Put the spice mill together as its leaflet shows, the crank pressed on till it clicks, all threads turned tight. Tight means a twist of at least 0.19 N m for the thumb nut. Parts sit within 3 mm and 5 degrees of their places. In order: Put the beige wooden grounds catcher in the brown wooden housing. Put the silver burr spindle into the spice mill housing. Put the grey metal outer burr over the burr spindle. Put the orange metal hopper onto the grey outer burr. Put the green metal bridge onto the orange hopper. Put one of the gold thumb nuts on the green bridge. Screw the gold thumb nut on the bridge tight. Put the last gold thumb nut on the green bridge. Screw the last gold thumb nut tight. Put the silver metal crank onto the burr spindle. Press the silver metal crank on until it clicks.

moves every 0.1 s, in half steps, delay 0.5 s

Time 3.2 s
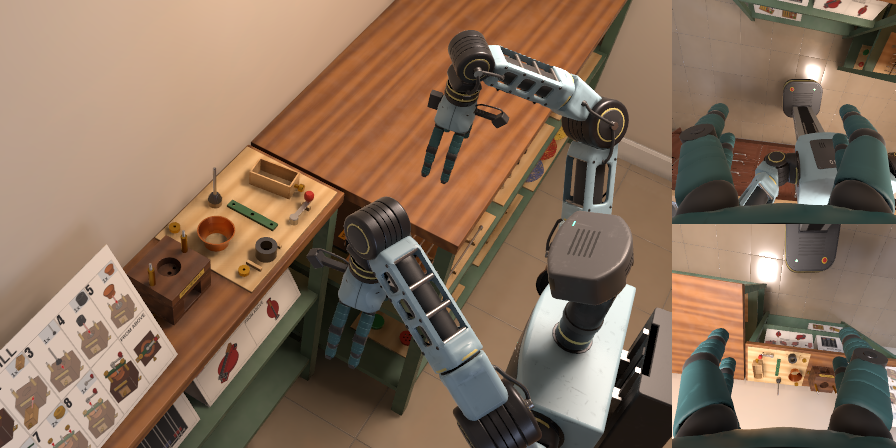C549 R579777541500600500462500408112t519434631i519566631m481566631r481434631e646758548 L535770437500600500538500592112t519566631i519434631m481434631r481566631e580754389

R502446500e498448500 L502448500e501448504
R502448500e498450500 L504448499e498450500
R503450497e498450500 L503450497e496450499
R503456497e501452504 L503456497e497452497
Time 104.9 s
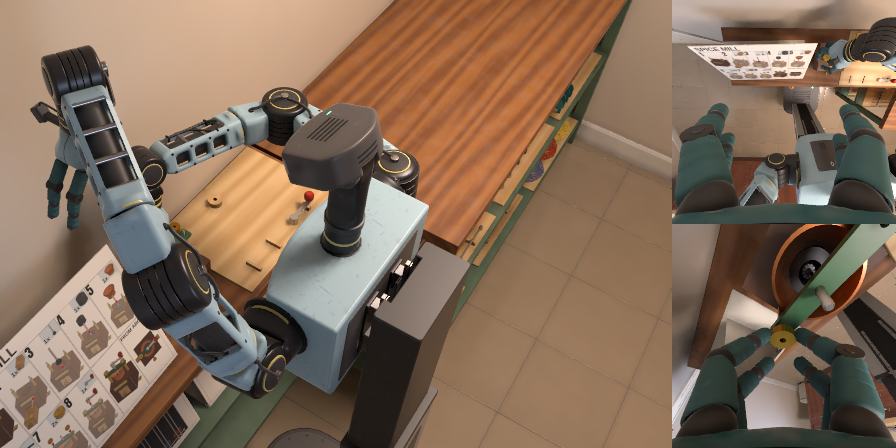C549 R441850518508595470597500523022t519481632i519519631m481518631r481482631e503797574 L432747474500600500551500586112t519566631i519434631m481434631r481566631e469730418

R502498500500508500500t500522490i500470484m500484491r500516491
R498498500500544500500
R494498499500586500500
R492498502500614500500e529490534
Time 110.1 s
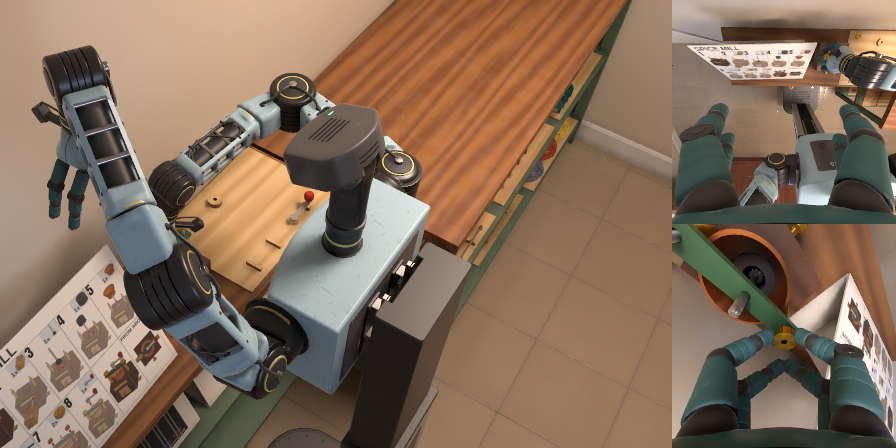C549 R437850521470595496512500401016t518484630i519516630m481505626r481495626e506790578 L433747474500600500551500586112t519566631i519434631m481434631r481566631e469730418

R505498511502570501500t500499500i500501500m500501500r500499500
R499498506500498502500t500497500i500503500m500503500r500497500
R496498501499432502500t500495500i500504500m500505500r500495500
R495498495497384505500t500494500i500505500m500511502r500489502
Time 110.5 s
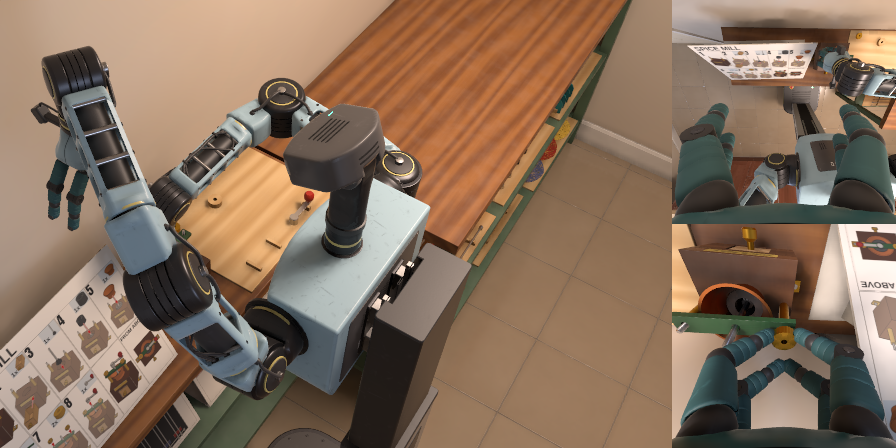C549 R438850523476595518439500420017t519484630i519517631m481506627r481495627e500789571 L433747473500600500551500586112t519566631i519434631m481434631r481566631e469730418

R498496490498368507500t500494500i500505500m500512503r500487503e542502554
R501496487498364507500t500498500i500502500m500511503r500488503e541504548
R502496485499364504500m500508502r500492502e537508540
R504498484503364503500e528514528
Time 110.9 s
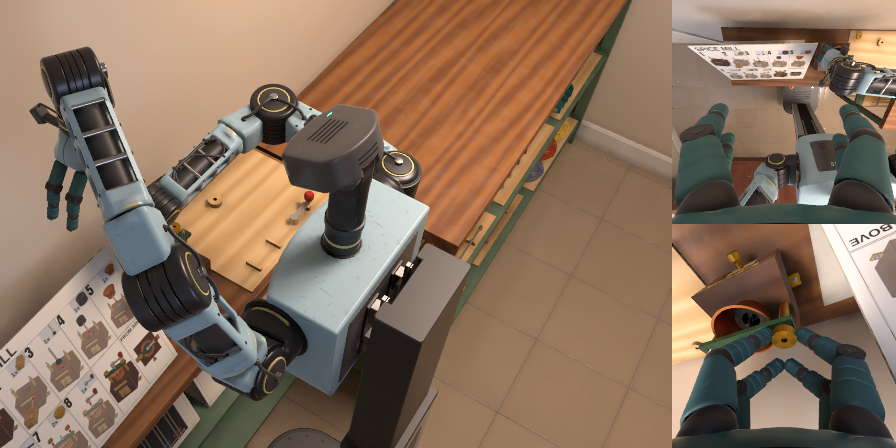C549 R437850524478595521430500428024t519480631i519520631m481509627r481492627e499789570 L432747474500600500551500586112t519566631i519434631m481434631r481566631e469730418

R505500486504364501500m500503501r500497501e514516517
R507502488504364501500e506518507
R510500489504364499500
R512498491502362501500
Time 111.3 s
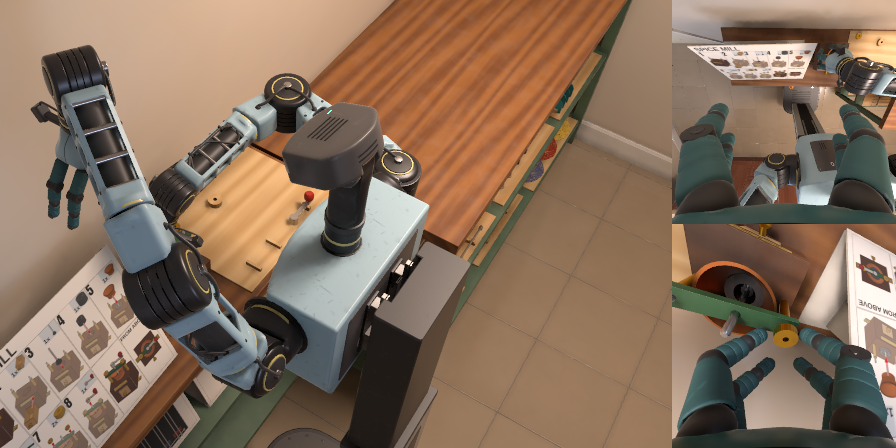C549 R437850521468595497503498400032t519476631i519524631m481520630r481480630e506790579 L433747474500600500551500586112t519566631i519434631m481434631r481566631e469730418

R517498492500362500500t500505500i500495500m500496500r500505500
R517500496500362500500t500509500e472516470
R516500498500370500500t500504500i500495500m500495500e471510464
R512500499499408502500t500499500i500495500m500496500r500505500e477502473
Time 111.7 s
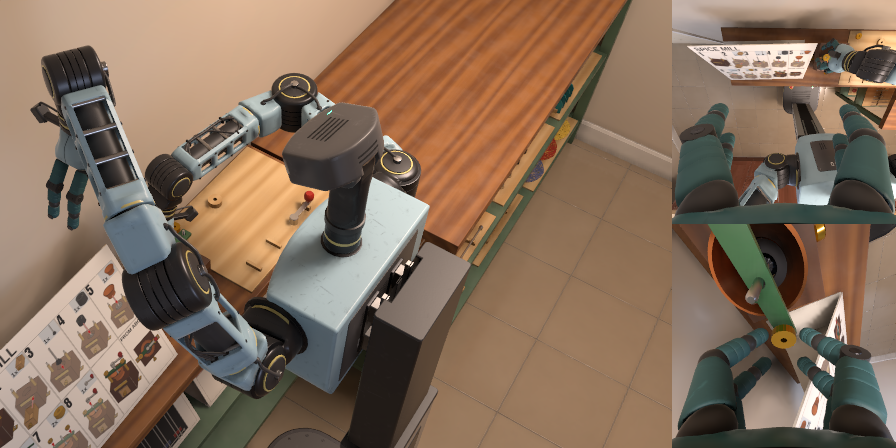C549 R438850519480595477575500434031t519476631i519524631m481523631r481477631e508793580 L433747474500600500551500586112t519566631i519434631m481434631r481566631e469730418

Ri500495500m500496500r500504500e486504483
Rt500501500i500499500m500499500r500501500
Rt500509497i500488495m500489496r500511496
Rt500517494i500477489m500478490r500521490
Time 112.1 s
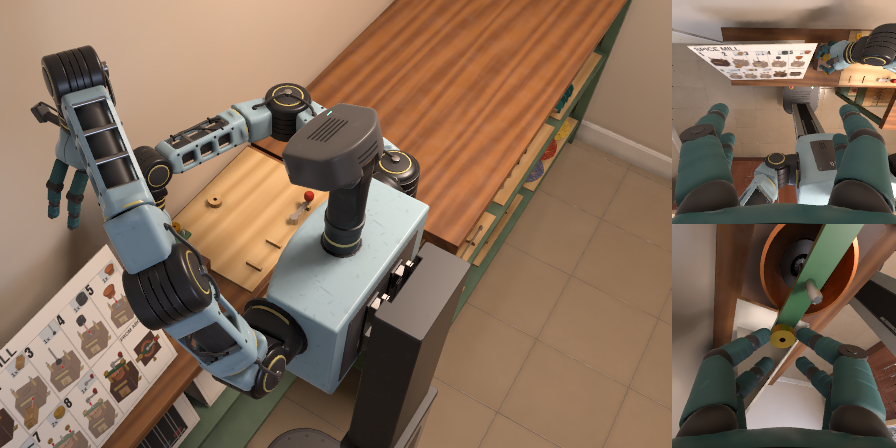C549 R440850518503595470600500509023t519481631i519520631m481520631r481481631e504796576 L433747474500600500551500586112t519566631i519434631m481434631r481566631e469730418

Rt500522490i500470483m500472484r500528484
Rt500521491i500471484m500479488r500521487
R500498500502524500500t500521491i500470484r500518490
R496498501502564500500
